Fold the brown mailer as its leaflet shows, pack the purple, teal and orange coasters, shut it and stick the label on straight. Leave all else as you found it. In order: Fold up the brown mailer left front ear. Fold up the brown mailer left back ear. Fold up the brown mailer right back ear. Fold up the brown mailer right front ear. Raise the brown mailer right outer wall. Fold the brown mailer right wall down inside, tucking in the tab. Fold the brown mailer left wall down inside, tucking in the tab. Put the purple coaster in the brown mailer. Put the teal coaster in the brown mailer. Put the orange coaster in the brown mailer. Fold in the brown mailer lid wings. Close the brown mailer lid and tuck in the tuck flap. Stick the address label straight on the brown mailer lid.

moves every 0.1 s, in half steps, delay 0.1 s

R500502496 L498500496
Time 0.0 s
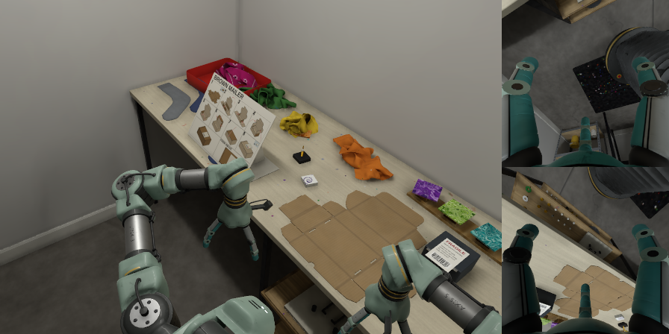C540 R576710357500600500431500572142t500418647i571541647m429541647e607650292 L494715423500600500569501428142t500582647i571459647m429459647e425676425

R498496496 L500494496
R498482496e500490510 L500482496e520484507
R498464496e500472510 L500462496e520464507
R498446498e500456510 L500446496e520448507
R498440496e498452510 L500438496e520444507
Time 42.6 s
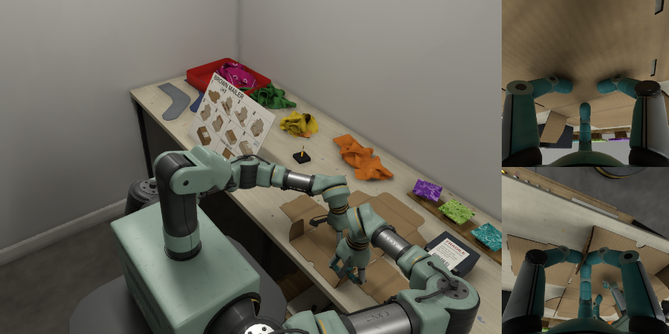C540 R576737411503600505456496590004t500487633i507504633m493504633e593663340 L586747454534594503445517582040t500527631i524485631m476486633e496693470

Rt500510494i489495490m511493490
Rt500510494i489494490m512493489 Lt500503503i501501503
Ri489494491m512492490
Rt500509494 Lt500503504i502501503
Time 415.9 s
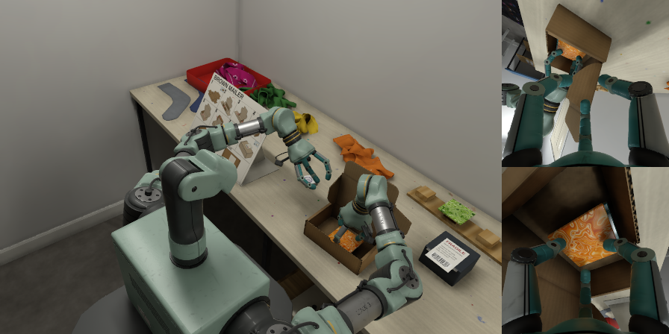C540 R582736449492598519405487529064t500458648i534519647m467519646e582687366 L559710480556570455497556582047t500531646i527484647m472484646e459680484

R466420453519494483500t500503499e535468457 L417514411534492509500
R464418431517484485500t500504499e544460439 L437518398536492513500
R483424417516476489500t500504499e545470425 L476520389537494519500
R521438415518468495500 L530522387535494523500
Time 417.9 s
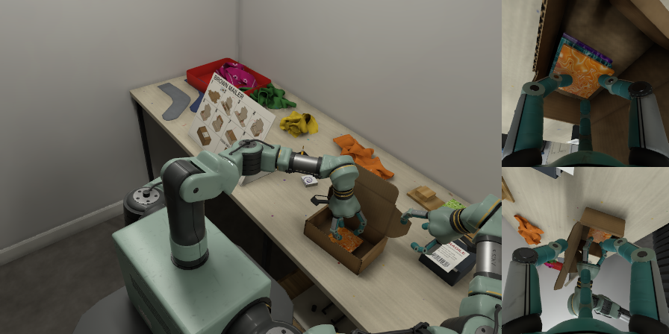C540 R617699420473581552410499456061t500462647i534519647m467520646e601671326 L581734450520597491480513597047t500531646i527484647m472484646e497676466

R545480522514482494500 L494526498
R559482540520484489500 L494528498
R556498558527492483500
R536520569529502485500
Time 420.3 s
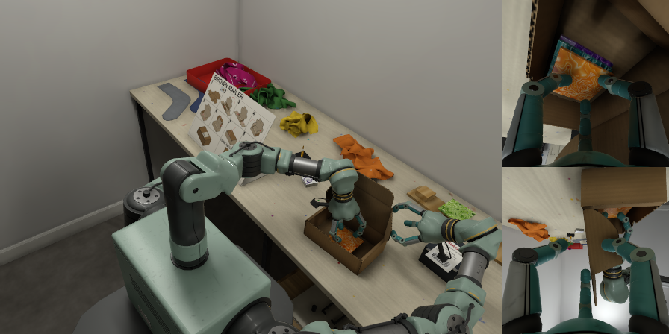C540 R614708436452556567413460472060t500462647i533517646m467519646e596684340 L582737450520598492480512597047t500530646i527484646m472484646e498678466

R451504530485520534500
R446504544491516532500i500506501
R450504550497512530500
R461504543501508522500i500504500
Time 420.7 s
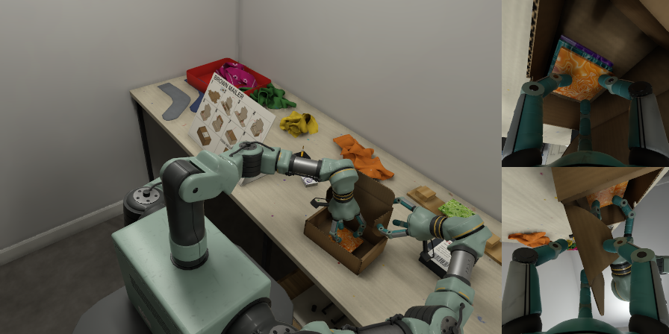C540 R606709442449553568421439488061t500462647i533521647m467519646e594688342 L582737450521598492480512597047t500531646i527484646m472484646e498677466

R475502525i500502500
R488502508502502504500
Ri500499500
Ri500498500
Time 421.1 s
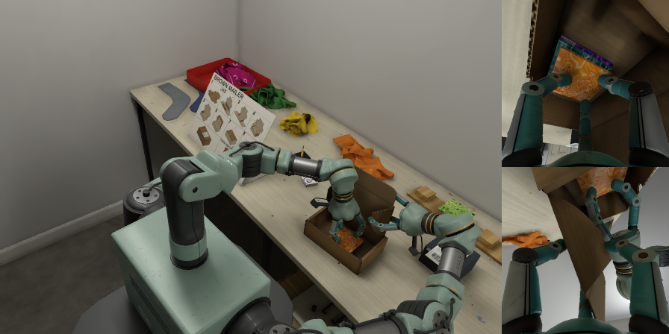C540 R603709446447548570426433489063t500462647i533523647m466519646e592690346 L582737450521598492480513597047t500531646i527484646m472484646e498677466

R492500498
Ri500497500
Rt500514500i491492500m510494500 Lt500507503
Rt500514501i493493502m507496503
Rt500514501i493495502m506498503
Rt500511499i497499501m503502502
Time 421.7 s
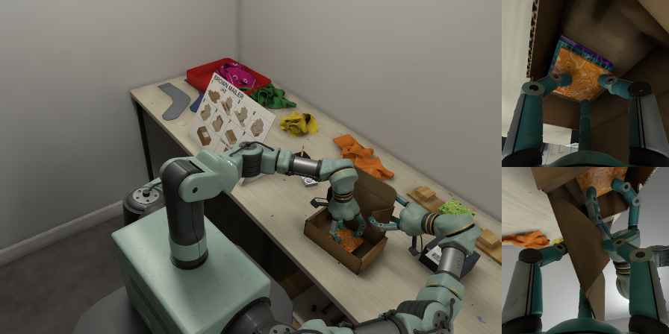C540 R603709446446548570426433489050t500471647i531518648m470516648e592690346 L582737450521597492480512597047t500531647i527484646m472484646e498677466

Rt500517497m502504500 Lt500507502
Rt500518496m501503500
Rt500519494i496497499m502498500
hold
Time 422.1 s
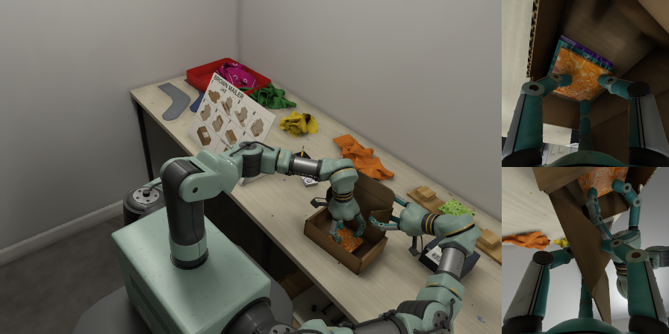C540 R603709446447548570426434489042t500482647i530519649m472518649e592691346 L582737450521598492480512597047t500531647i527484646m472484646e498677466

Lt500507501
hold
Lt500508501
hold
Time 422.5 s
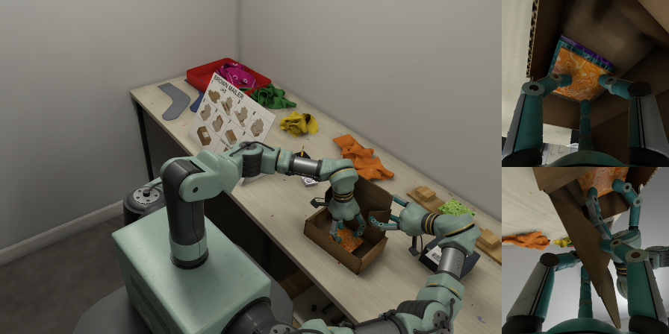C540 R603709447447548570426434489032t500493644i530517649m474516649e592691346 L582737450520598492480512597047t500531646i527484646m472484646e498677466

hold
Rt500492501i498499498m500500498
Rt500489499i490494500m511493497
Rt500491497
Rt500491497i490495500 Lt500507502
hold
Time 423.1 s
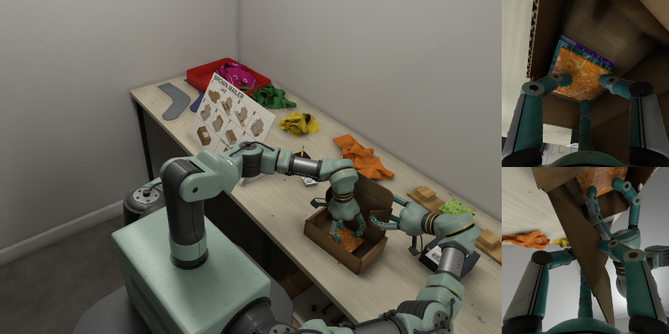C540 R603709446446548570426434489030t500484644i526514649m481511647e592691346 L582737450521597492480513597047t500532646i527484646m472484646e498678466

Rt500501500m505498499 Lt500506502
Rt500508502m508497498
Rt500508504m510497498
hold
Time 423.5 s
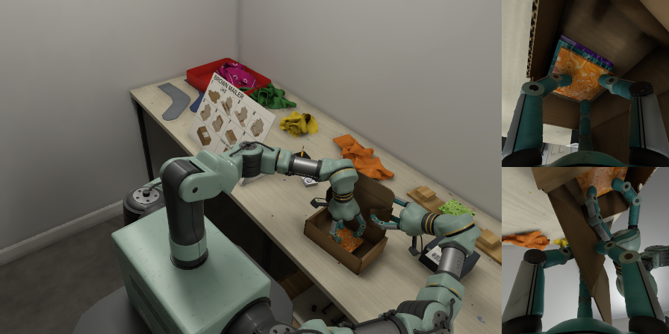C540 R603709446447548570426433489026t500482643i523513650m483508647e592690346 L582737450521597492480513597047t500531646i527484646m472484646e498678466

Rt500503500m499502500
Rt500503497m496504500
Rt500503495m494506499 Lt500505502
Rt500503495m494506500 Lt500505503
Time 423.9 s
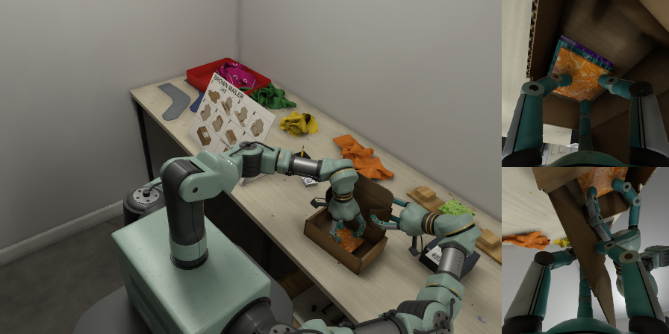C540 R603709446447548570426433489021t500486646i523513650m487507647e592691346 L582737450521597492480513597047t500531646i527484646m472484646e498678466

Rt500503495m498502500
Rm502498501
Rt500498503i489494498
Rt500498506i488493497m503497500
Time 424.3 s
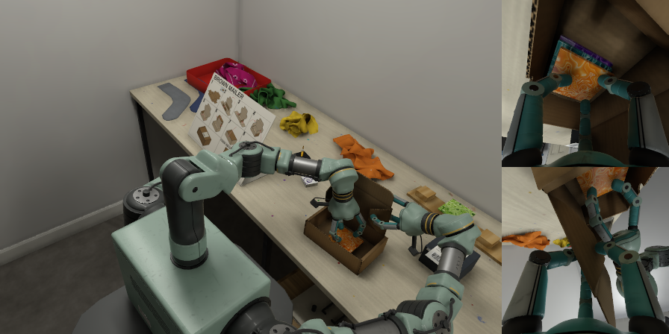C540 R603709447447548570426434489025t500486641i522513649m482512647e592691346 L582737450521597492480512597046t500530647i527484646m472484646e498677466

Rt500503505
Rt500503504m503498499 Lt500506501
Rt500500504m504498499
Rt500497502m505498498 Lt500506501
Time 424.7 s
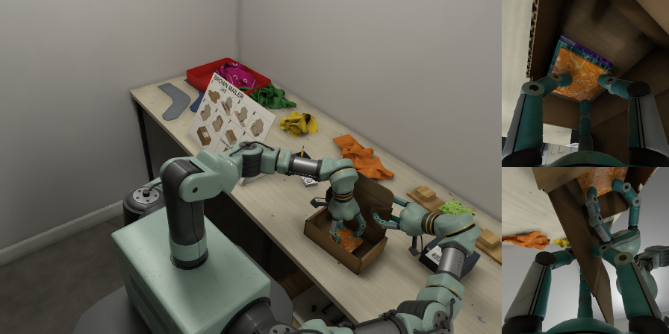C540 R603709446447548570426434489018t500485648i515509648m484509647e592690346 L582737450521598492480512597047t500531647i527484646m472484646e498677466

Rt500494499m505498498 L494512498
hold
Rt500497496m500502500
Rt500502496m500503500
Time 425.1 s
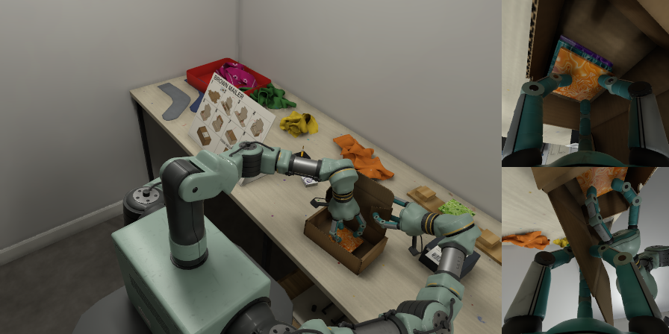C540 R603709446447548570426433489019t500481649i514508648m485507646e592691346 L582737450521597492480512597047t500531646i527484646m472484646e498677466

Rt500503499m500505501
hold
Rt500503502m503505501
Rt500504501m504504500
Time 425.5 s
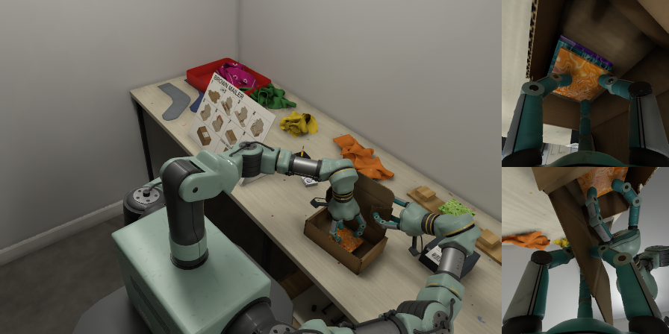C540 R603709446447548570426433489019t500482647i513508648m484509647e592691346 L582737450521597492480512597047t500531646i527484646m472484646e497678466

hold
hold
Rt500495500i492495498m500498499
Rt500490499i485491491m500496498
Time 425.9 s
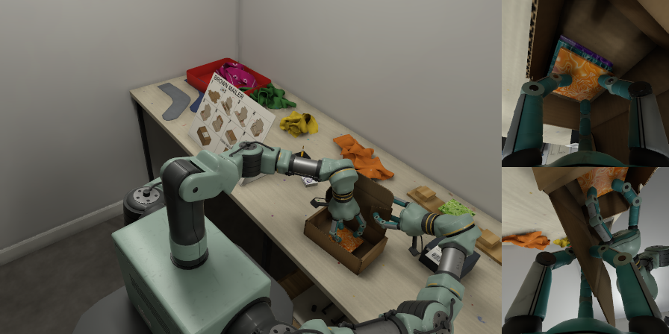C540 R603709446447548570426433489017t500485648i513508648m485510647e592691346 L582737450521597492480512597047t500531646i527484646m472484646e497677466

Rt500489499m500496498
Rt500489499m502498498
Rt500496499m507502498
Rt500503500m511506498
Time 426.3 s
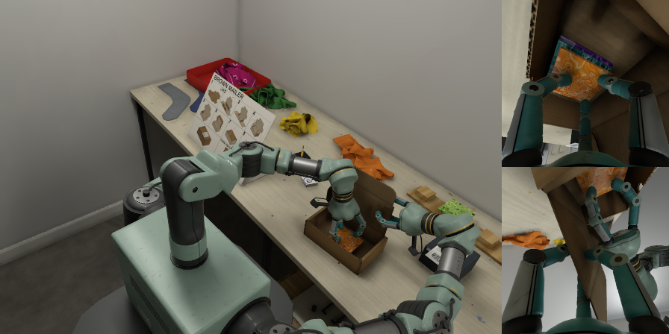C540 R603709446446548570426433489021t500472647i506503644m481505646e592691346 L582737450521597492480513597047t500531646i527484646m472484646e497678466

Rt500508501m514507498
hold
hold
Rt500503500m503502499
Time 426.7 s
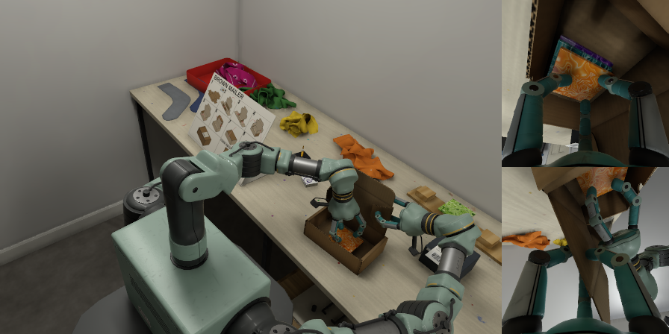C540 R603709446447548570426433489017t500478648i507505645m483507647e592691346 L582737450521597492480513597047t500531646i527484646m472484646e497678466

Rm504503499
Rt500504500m505504498
Rt500505499m508506497
Rt500505499m511507497
Rt500505498m513507497
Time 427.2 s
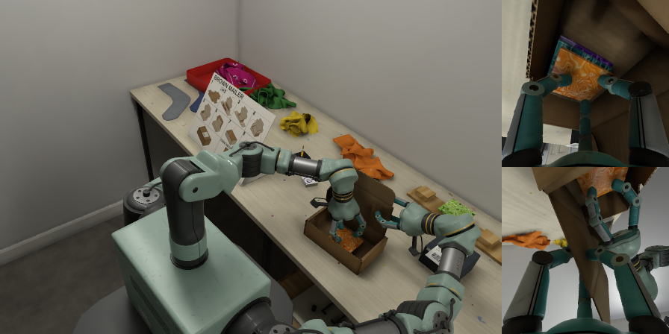C540 R603709446447548570426433489016t500480648i507505645m483508647e592691346 L582737450521597492480512597047t500531646i527484646m472484646e497678466

R492498500
hold
R492498502
Rt500496501m501499500
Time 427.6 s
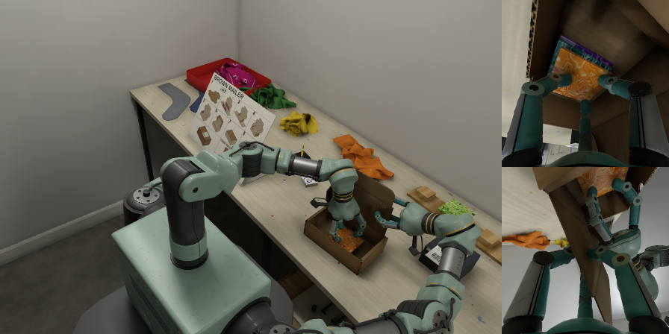C540 R603709447447548570426433489014t500483647i509506645m485509647e592690346 L582737450521597492480512597047t500531646i527484646m472484646e497677466

R490500500t500494501
Rt500492501
Rm505503499
Rt500498500i492496495m504502499
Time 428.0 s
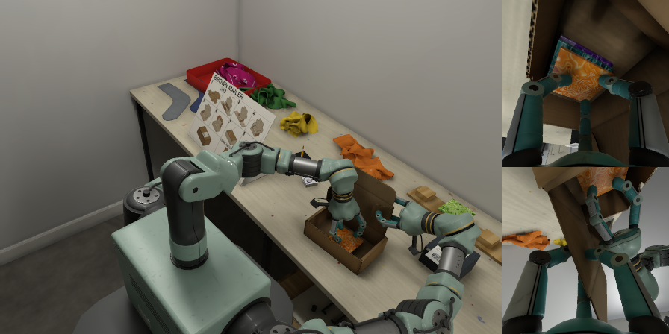C540 R603709447447548570426433489017t500477648i507503644m482505647e592690347 L582737450521597492480512597047t500531646i527484646m472484646e497678466

Rt500501500i497498498m503502500
Rt500502500i501500500m500501500
Rt500501500i502501500m499501500
Rt500498500i503502500m498502500
Rt500496500i504502500m497503500
Rt500492499i514508501m493508500
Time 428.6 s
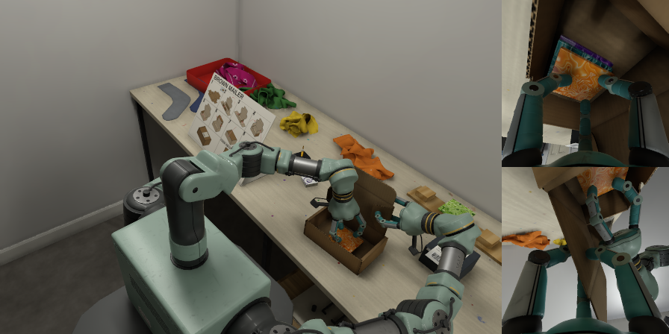C540 R603709447447548570426433489021t500476648i509505644m480505647e592690347 L582737450521597492480512597047t500531646i527484646m472484646e497678466

Rt500494499i518511502m491510500
Rt500497498i519512501m492510499
Rt500500499i515509501m495509499
Ri509506500m499505499
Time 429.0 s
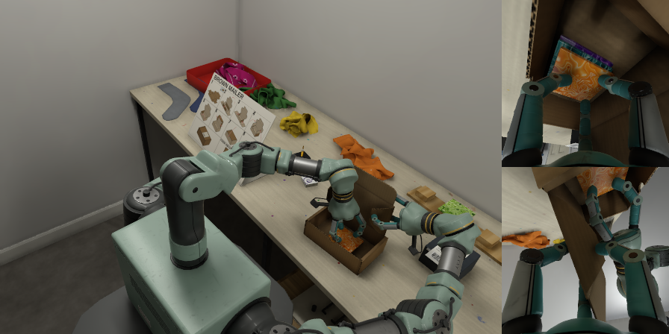C540 R603709447447548570426433489045t500469647i525514646m472513647e592690347 L582737450521597492480513597047t500531646i527484646m472484646e497678466

Rt500501500m502501500
Ri501501500
Ri498499501m503499501 Lt500505501
Ri496498501m504499501
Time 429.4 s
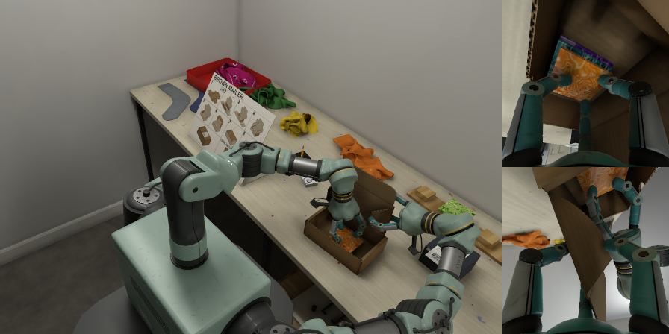C540 R603709447447548570426433489053t500470647i534520646m471517646e592690347 L582737450521597492480513597047t500531646i527484646m472484646e497678466

R502500486496500500500i494497501
R515500470492502498500i494497500m504499500 Lt500505502
R532498453488502498500i493497500m504499499 Lt500502501i498501499m502501499
R538498443486504496500i494497500m503499499 Lt500497500i493504498m506504498
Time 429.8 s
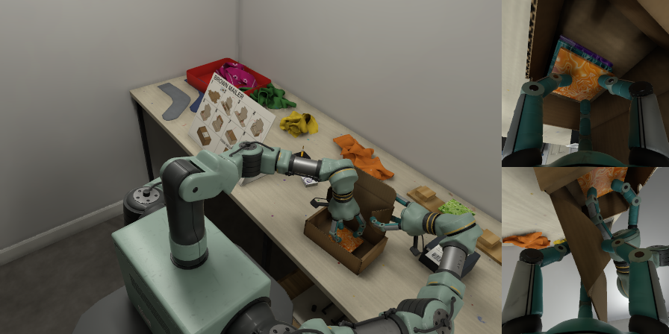C540 R604709446447549569426433490048t500470647i530518647m473516647e593689346 L582737450521597492480513597047t500531646i527484646m472484646e497678466

R544496437482504493500i496498500 Lt500501501i500500501m500500501
R546492434478506491500i499499499m502499499 Li502499501m499499501
R532484443485490477500 Lt500504502
R507472458497468458500i501500500m500499500
